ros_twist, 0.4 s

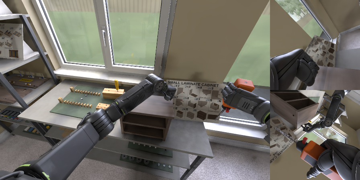R 536 -270 1208, 95 -25 -19, 24 97 -4, 38, tips 5 3 106, 17 61 109, 3 45 101, -10 45 98, -27 63 93. L 659 -81 1034, 14 -14 -98, -70 69 -20, 0, tips 18 -37 67, 14 -40 105, 5 -37 62, -8 -34 56, -19 -32 50. Base. Head 12 38. Camera 139 16 1483, 77 16 -62, 21 -98 0

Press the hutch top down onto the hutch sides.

right_twist: {linear: {x: 0.000, y: 0.000, z: 0.000}, angular: {x: 0.00, y: 0.00, z: 0.00}}
right_gripper: {position: 0.023}
right_thumb: {thumb_x: 0.000, thumb_y: 0.000, thumb_z: 0.000}
right_index: {index_x: 0.000, index_y: 0.000, index_z: 0.000}
right_middle: {middle_x: 0.000, middle_y: 0.000, middle_z: 0.000}
right_ring: {ring_x: 0.000, ring_y: 0.000, ring_z: 0.000}
right_little: {little_x: 0.000, little_y: 0.000, little_z: 0.000}
left_twist: {linear: {x: -0.002, y: 0.003, z: -0.038}, angular: {x: 0.00, y: 0.00, z: 0.00}}
left_gripper: {position: 0.000}
left_thumb: {thumb_x: 0.000, thumb_y: 0.000, thumb_z: 0.000}
left_index: {index_x: 0.000, index_y: 0.000, index_z: 0.000}
left_middle: {middle_x: 0.000, middle_y: 0.000, middle_z: 0.000}
left_ring: {ring_x: 0.000, ring_y: 0.000, ring_z: 0.000}
left_little: {little_x: 0.000, little_y: 0.000, little_z: 0.000}
cmd_vel: {linear: {x: 0.000, y: 0.000}, angular: {z: 0.000}}
head: {pan: 0.00, tilt: 0.00}
